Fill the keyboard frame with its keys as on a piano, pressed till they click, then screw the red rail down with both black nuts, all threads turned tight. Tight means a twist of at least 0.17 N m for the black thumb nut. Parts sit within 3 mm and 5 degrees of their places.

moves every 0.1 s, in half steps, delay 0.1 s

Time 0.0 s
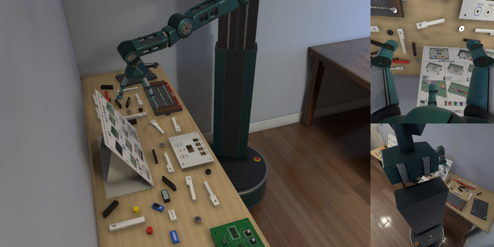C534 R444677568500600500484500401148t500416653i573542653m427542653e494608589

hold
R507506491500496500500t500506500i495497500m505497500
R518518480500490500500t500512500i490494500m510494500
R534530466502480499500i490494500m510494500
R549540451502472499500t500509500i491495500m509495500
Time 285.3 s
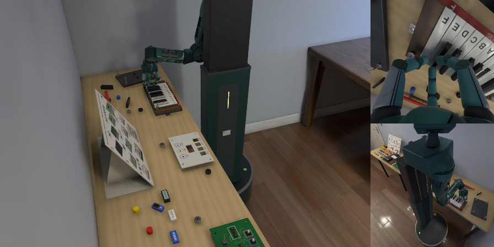C534 R444719670495599511530512405019t500481653i516509651m486508650e515671664

R504520501
Ri503502502m495503503
hold
Ri504502503
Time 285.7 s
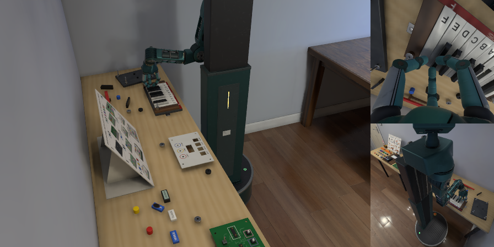C534 R444720670495599511530512405020t500481653i515509651m484509651e515671664

R501514502t500497500i507504503m492505504
R500496500t500496500i509505503m490506504
R493474494501498498500t500496500i510506504m489506504
R469462477499494498500i507504502m490506503
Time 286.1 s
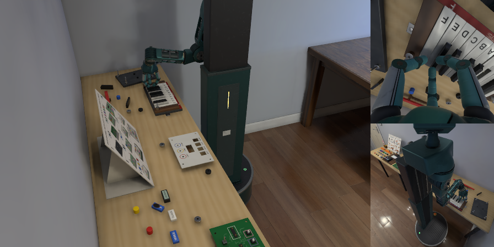C534 R444720670496599511530511405025t500479653i518510652m482510653e515671664

R445464458497492497500i500500499m500500499
R424480436495488496500i497498498m504498498
R410494419492486498500m505497497
R407504410490484497500
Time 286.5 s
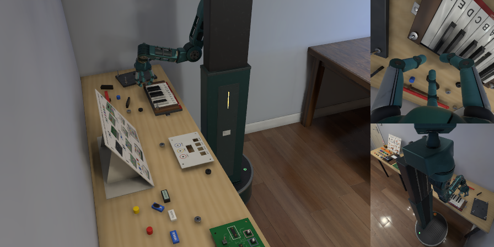C534 R434713662497600508536509407035t500477653i523513653m476514654e504667660

R415510408490486497500m502499499
R436516422492488498500
R459520439494490498500
R477520463
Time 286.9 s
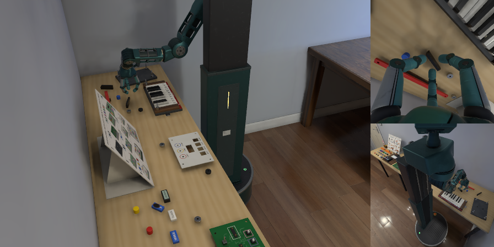C534 R415716641500600502546502411031t500476653i521512652m479512652e484655649

R487518480498496501500
R494512492498498501500
R499506498
hold
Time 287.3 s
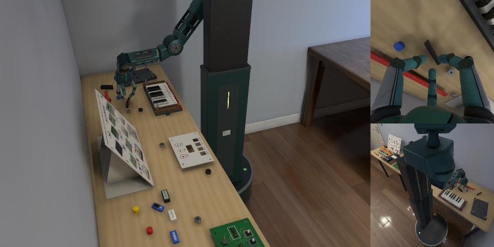C534 R413719637500600501548500412031t500476653i521512652m479512652e481652647

hold
hold
R501510502
R501520502500502500500
R501526502500504500500
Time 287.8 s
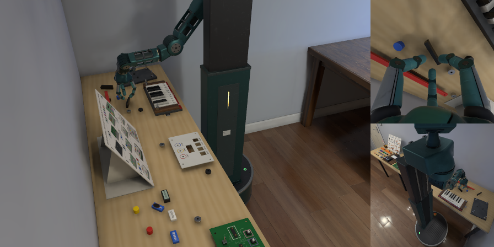C534 R413720637500600500548500412031t500476653i521512652m479512652e481652647

R499528502
R500526500
R500520500
R502512501
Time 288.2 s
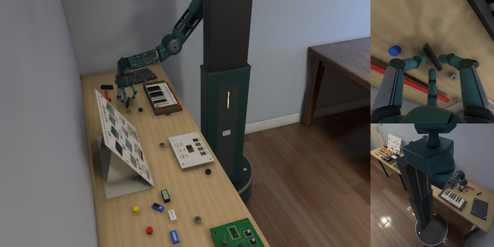C534 R413726638500600500547500411031t500476653i521512652m479512652e480651647

R502504501
hold
hold
R500500500t500505500i495497500m504497500
Ri491495500m509495500
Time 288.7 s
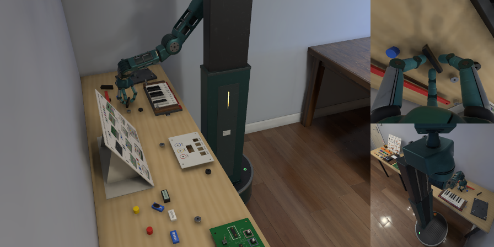C534 R413727637500600500547500412031t500476653i521512652m479512652e480651646

Rt500505500i496497500m504498500
Rt500505500i495497500m504497500
Rt500501500i499499500m501499500
Rt500504498i494497497m506497497
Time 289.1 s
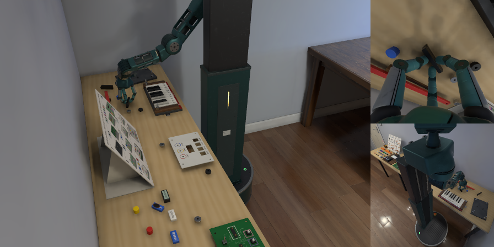C534 R413727637500600500547500412018t500482653i515509653m485509652e480651646

Rt500506497i490494495m509495495
Rt500508496i488493493m511494494
hold
R500500500i489494494
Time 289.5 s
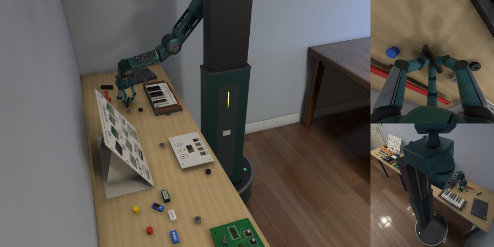C534 R413727637500600500547500412012t500485651i514508652m489507651e480651646

R500498500
R500486500
R502472501
R504454499500498500500
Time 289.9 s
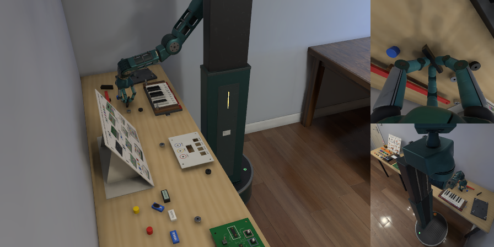C534 R413726637500600500547500412012t500486651i514508652m489506651e480651647

R511438499500492500500
R535438493501474498500
R564450493501454498500
R592464496501438498500
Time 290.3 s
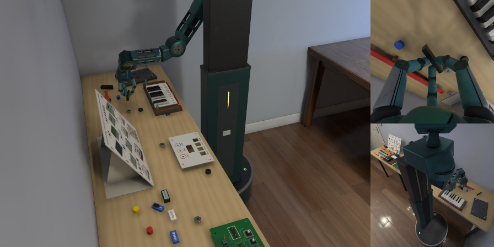C534 R416714637500600500554500416012t500486651i514508652m489506651e486656648

R609474505501428496500
R620482516501422496500
R624488526501420496500
R615494534501426496500
